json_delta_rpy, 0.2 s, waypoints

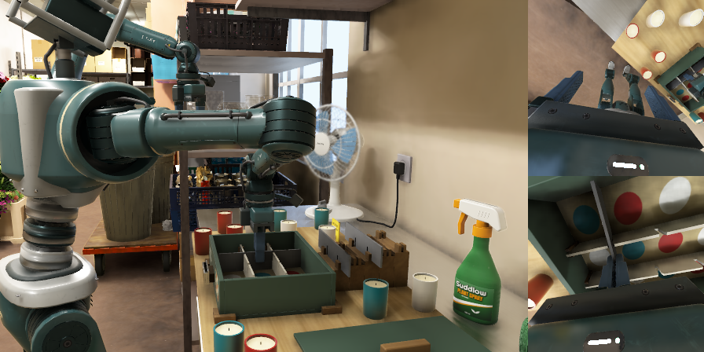R 368 -230 56, 0 0 -100, -46 -89 0, 3. L 395 138 332, 0 0 -100, 0 -100 0, 110. Base. Camera -236 -1016 407, 61 78 -16, 79 -62 1

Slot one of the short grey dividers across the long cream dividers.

{"right": {"position": {"x": -0.7, "y": -0.4, "z": -8.6}, "rotation": {"roll": -0.2, "pitch": -0.3, "yaw": 0.0}, "grip": 0.00}, "left": {"position": {"x": -0.1, "y": -0.3, "z": -0.4}}, "base": {"forward": -0.2, "left": 0.2, "turn_left": 0.0}}
